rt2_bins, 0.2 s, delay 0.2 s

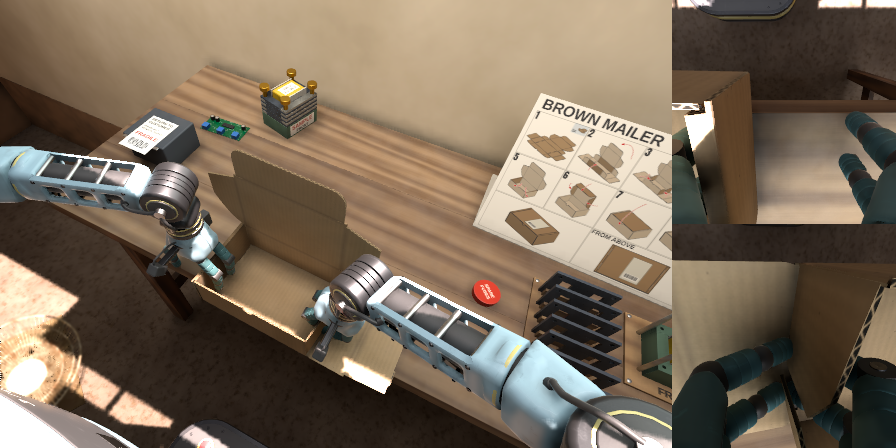R 415 -116 853, 8 21 -97, 0 98 21, 0, tips 19 0 125, 19 13 128, -19 8 126, -19 -5 124. L 400 152 867, 0 1 -100, 1 100 1, 84, tips 18 53 131, 19 -47 133, -19 -48 133, -19 53 131. Base. Camera 172 -205 1512, 55 22 -81, 43 -90 5

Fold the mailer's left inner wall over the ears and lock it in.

0 128 128 128 128 128 128 255 128 128 128 128 128 128 128 128 128 128 128 128 128 126 131 128 128 128 53 128 128 128 128 125 127 128 124 127 128 128 128 128 128 128
